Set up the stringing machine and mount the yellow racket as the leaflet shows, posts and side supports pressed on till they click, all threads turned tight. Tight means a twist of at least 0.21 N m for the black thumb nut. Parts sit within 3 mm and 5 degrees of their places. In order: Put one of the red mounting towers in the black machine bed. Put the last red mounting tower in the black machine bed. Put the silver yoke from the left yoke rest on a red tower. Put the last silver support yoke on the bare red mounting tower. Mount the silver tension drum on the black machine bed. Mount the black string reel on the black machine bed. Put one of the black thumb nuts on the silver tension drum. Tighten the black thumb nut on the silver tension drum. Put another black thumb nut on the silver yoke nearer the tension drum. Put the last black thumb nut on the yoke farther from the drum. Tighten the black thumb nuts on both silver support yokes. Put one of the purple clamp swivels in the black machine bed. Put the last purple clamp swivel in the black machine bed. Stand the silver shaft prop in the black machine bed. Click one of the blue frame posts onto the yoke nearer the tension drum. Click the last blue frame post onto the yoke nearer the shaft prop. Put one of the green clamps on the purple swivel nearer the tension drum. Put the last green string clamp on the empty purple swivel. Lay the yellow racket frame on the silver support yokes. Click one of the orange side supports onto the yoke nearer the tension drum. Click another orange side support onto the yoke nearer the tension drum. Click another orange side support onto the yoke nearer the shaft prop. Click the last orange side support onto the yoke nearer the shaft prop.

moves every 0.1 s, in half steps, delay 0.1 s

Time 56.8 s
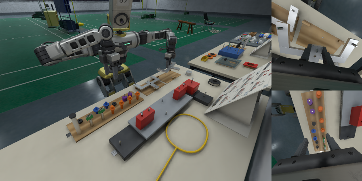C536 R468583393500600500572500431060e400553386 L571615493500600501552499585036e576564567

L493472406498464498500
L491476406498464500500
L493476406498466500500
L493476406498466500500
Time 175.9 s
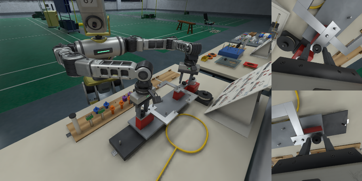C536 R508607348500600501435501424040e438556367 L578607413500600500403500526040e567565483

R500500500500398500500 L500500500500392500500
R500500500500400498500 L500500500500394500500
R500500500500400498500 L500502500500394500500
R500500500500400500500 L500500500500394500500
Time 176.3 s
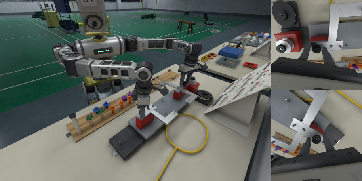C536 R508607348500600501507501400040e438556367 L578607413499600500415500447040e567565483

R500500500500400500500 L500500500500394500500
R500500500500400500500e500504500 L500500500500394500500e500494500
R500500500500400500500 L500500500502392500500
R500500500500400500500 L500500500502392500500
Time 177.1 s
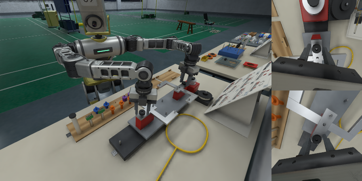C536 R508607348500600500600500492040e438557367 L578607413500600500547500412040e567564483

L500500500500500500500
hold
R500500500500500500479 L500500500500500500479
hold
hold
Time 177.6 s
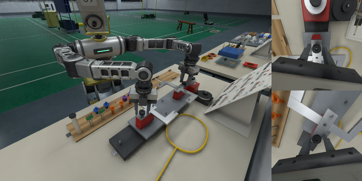C536 R508607348500600500600500493028e439557367 L578607413500600500547500412029e567564483

hold
R500500500500508500500 L500500500500508500500
R500500500500544500500 L500500500500546500500
R500500500500582500500 L500500500500586500500
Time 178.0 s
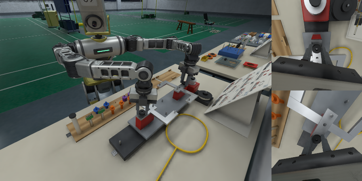C536 R508607348500600500599500485027e439557367 L578607413500600500541500409029e567565483

R500500500500596500500 L500500500500604500500
R500500500500600500500 L500500500500606500500
R500500500500600500500e500498500 L500500500500606500500e500494502
R500500500500600500500 L500500500500608500500
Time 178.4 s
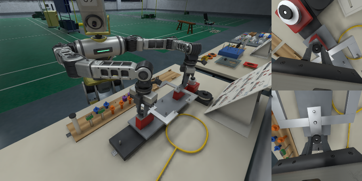C536 R508608348500600501563500423027e438557367 L578607413500600500465500406029e567564483

R500500500500600500500 L500500500500608500500
R500500500500602500500 L500500500500606500500
R502500500500602500500 L500500500500606500500
R502500500500600500500 L500500500500608500500
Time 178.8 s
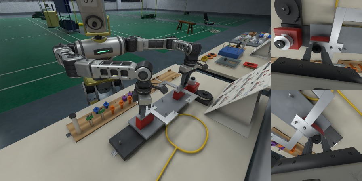C536 R508608348500600500491500400027e438557367 L578607413500600500407500462029e567565483

R502500498500600500500 L500500500500608502500
R500500498500600500500 L500500498500606502500
R500500498500600500500 L500500500500606500500e502496502
R500500498500600500500 L500500500500606500500
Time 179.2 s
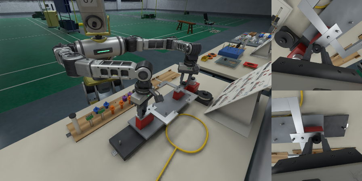C536 R508608348500600500431500427027e438556367 L578607413500600500405500533029e567565483

R500500498500602500500 L500500500500606502500
R500500498500602502500 L500500500500608502500
R500500498500600502500 L500500500500608500500
R500500498500600500500 L500500500500606500500
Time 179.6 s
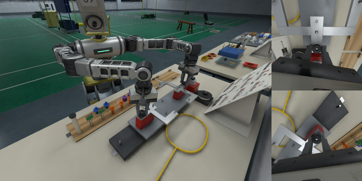C536 R508608348500600501400500506027e438556367 L578607413500600500469500595029e567565483

R500500500500600500500 L500500500500606500500e502496500
R500500500500600500500 L500500500500608500500
R500500500500602500500 L500500500500608500500
R500500500500602502500 L500500500500606500500
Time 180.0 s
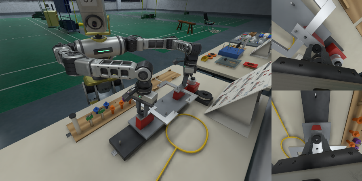C536 R508608348500600500433500574027e438555367 L578607413500600500549500587029e567565483

R500500500500600502490 L500500500500606500500
R500500500500592500500 L500500500500600500500
R500500500500558500500 L500500500500562500500
hold
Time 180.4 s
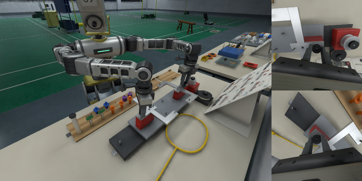C536 R508608348500600500491500600027e438555367 L578608413500600500593500536029e567565483

L500500500500504500500
R500500500500500500500
hold
hold
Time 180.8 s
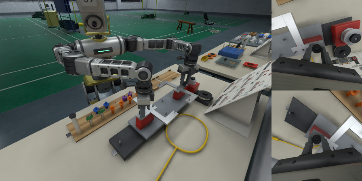C536 R508608348500600500500500600027e438554367 L578608413500600500596500526029e567565483

R500500500500500500513 L500500500500498500511
hold
L500500500500500500500
hold
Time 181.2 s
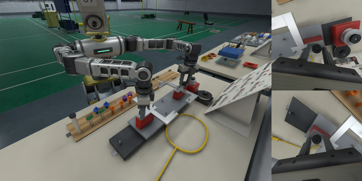C536 R508608348500600500500500600040e438554367 L578608413500600500596500527040e567565483

R500500500500478500500 L500500500500476500500
R500500500500436500500 L500500500500432500500e502494502
R500500500500408500500 L500500500500402500500
R500500500500400500500 L500500500500394500500
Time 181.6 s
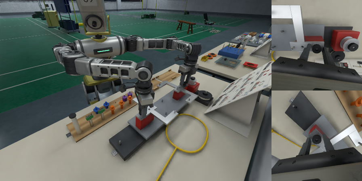C536 R508608348500600500469500595040e438555367 L578607413500600500581500558040e567564483

R500500500500400500500 L500502500500394500500
R500500500500400500500 L500500500500394500500
R500500500500400500500 L500500500500394500500
R500500500500400500500 L500500498500392500500
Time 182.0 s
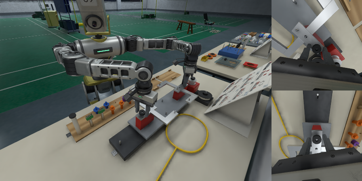C536 R508608348500600500411500546040e438555367 L578608413500600500513500599040e567565483

R500500500500400500500 L500500500500392500500e502496502
R500500500500400500500 L500500500500394500500
R500500500500400498500 L500498500500394500500
R500500500500400498500 L500500500500392500500
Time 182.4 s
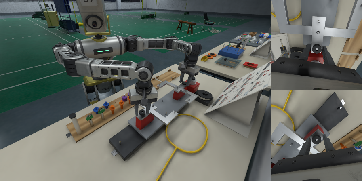C536 R508608348500600500407500462040e438556367 L578607413500600500429500570040e567565483

R500500500500400500500 L500500500500392500500
R500500500500400500500 L500500500500394500500
R502500500500400500500e500502502 L500500500500394500500e500494502
R500500498500400500500 L500500500500394500500
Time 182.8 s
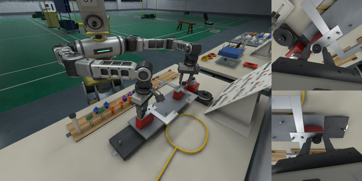C536 R508608348500600500451500413040e438556367 L578608413500600500400500506040e567565483

R500500500500400500500 L500500500500394500500
R500502500500400498500 L500500500500392500500
R500500500500400498500 L500500500500392500500
R500500500500400500500 L500500500500394500500
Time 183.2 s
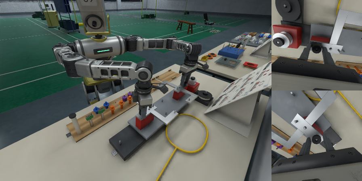C536 R508608348500600500526500403040e438557367 L578607413500600500428500431040e567564483

R500500500500400500500 L500500500500394500500
R500500500500400500500 L500500500502392500500
R500500500500400500500 L500500500502392500500e502496500
R500500500500400500500 L500500500500394500500
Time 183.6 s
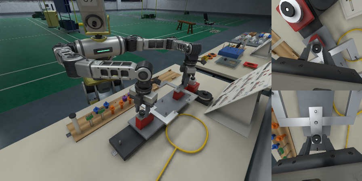C536 R508608348500600500590500457040e438557367 L578608413500600500512500401040e567565483

R500500500500422500500 L500500500500418500500
R500500500500464500500 L500500500500462500500
R500500500500492500500
L500500500500500500500
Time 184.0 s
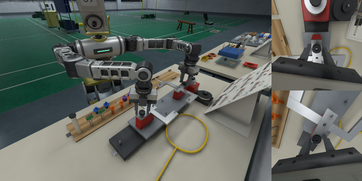C536 R508608348500600500600500492040e438557367 L578607413500600500548500412040e567565483

hold
R500500500500500500479 L500500500500500500479
hold
hold
hold
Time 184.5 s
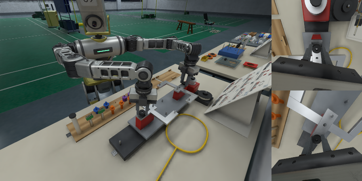C536 R508608348500600500600500492028e438557367 L578607413500600500548500412028e567565483

R500500500500524500500 L500500500500524500500
R500500500500564500500 L500500500500568500500
R500500500500590500500 L500500500500598500500
R500500500500600500500 L500500500500606500500
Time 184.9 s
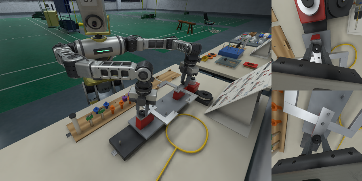C536 R508608348500600500592500460027e438557367 L578608413500600500515500401028e567565483

R500500500500600500500 L500500500500606500500
R500500500500600500500e500498500 L500500500500606500500e500494500
R500500500500600500500 L500500500500608500500
R500500500500600500500 L500500500500608500500
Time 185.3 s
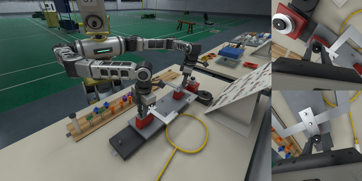C536 R508608348500600500538500408027e438557367 L578608413500600500438500421028e567564483

R500500500500602500500 L500500500500606500500
R500500500500602500500 L500500500500606500500
R500500500500600500500 L500500500500608500500
R500500498502600500500 L500500500500608500500
